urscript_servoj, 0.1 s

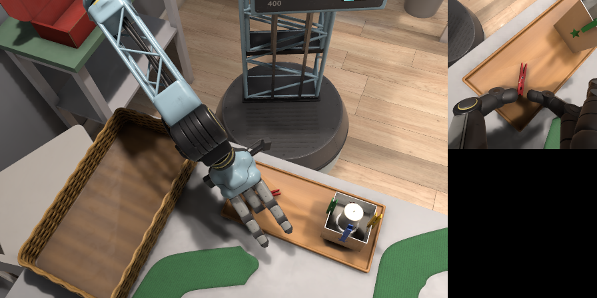R joints 71 76 72 112 -65 54 5, 645 -113 38, 6 37 -93, 90 37 21, 15, tips 0 -20 158, 30 124 157, 0 18 161, -30 124 158. Torso joints 512. Camera 1000 -106 889, -49 -9 -87, -3 100 -9
servoj([1.2332, 1.3348, 1.2651, 1.9535, -1.1326, 0.9387, 0.0806])
rq_move(229)
set_thumb([0.000, -0.020, 0.158])
set_index([0.030, 0.124, 0.157])
set_middle([0.000, 0.018, 0.161])
set_ring([-0.030, 0.124, 0.158])
set_torso([0.512])

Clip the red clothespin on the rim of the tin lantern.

servoj([1.2054, 1.2953, 1.2873, 1.9954, -1.2235, 0.9761, -0.0740])
set_index([0.030, 0.124, 0.158])
set_ring([-0.030, 0.125, 0.157])
